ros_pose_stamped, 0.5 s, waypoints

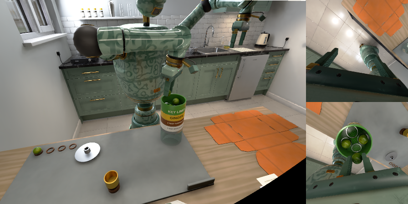R 408 -164 1098, -16 -5 -99, 34 -94 0, 30. L 424 393 1232, 0 0 -100, 0 -100 0, 110. Base. Camera 781 -557 1366, -66 55 -51, 64 77 -2
right_pose: {position: {x: 0.4080, y: -0.1642, z: 1.0982}, orientation: {x: 0.982, y: 0.171, z: -0.083, w: 0.013}}
right_gripper: {position: 0.0305}
left_pose: {position: {x: 0.4240, y: 0.3926, z: 1.2318}, orientation: {x: -1.000, y: 0.000, z: -0.001, w: 0.001}}
left_gripper: {position: 0.1100}
base: {forward: 0.0000, left: 0.0000, turn_left: 0.000}

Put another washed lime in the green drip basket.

right_pose: {position: {x: 0.4074, y: -0.1641, z: 1.0588}, orientation: {x: 0.980, y: 0.180, z: -0.080, w: 0.012}}
right_gripper: {position: 0.0295}
left_pose: {position: {x: 0.4238, y: 0.3928, z: 1.2318}, orientation: {x: -1.000, y: -0.001, z: 0.000, w: 0.000}}
base: {forward: 0.0001, left: 0.0001, turn_left: 0.000}
